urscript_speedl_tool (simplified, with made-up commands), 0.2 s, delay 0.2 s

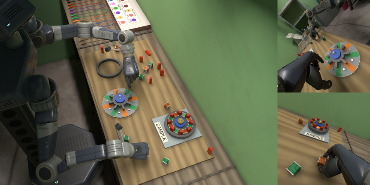R 7 1172 564, -5 96 28, 99 0 15, 10, tips 15 30 124, 16 65 125, 6 44 68, -9 40 60, -21 40 54. L -47 1092 938, 8 100 0, -12 1 99, 43, tips 15 -7 124, 15 -86 125, 6 -43 73, -10 -41 63, -22 -39 57. Base. Camera 2011, 0 79 62, 100 0 0

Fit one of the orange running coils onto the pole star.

right: speedl(in_tool([0.256, -0.030, -0.049, 0.06, 0.00, -0.19]), a=5)
right: rq_move(255)
right: set_thumb([0.000, 0.000, 0.000])
right: set_index([0.000, 0.000, 0.000])
right: set_middle([0.000, 0.000, -0.014])
right: set_ring([-0.005, 0.005, -0.008])
right: set_little([0.001, -0.001, -0.007])
left: speedl(in_tool([-0.207, 0.163, 0.044, -0.18, -0.24, -1.11]), a=5)
left: rq_move(140)
left: set_thumb([0.000, 0.000, 0.000])
left: set_index([0.000, 0.000, 0.000])
left: set_middle([0.000, 0.000, 0.000])
left: set_ring([0.000, 0.000, 0.005])
left: set_little([0.000, 0.000, 0.000])
set_base([0.000, 0.000, 0.00])
